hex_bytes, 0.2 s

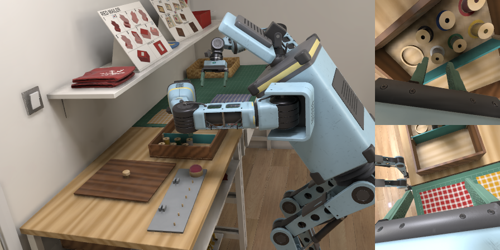R 74 536 1867, -21 83 -52, -93 0 36, 110. L -70 661 1572, 0 100 1, -45 0 89, 38. Base. Camera 749, -4 37 93, 99 11 0

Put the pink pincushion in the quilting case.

8008008008008008000008047E58018007FF81C9F6800800800
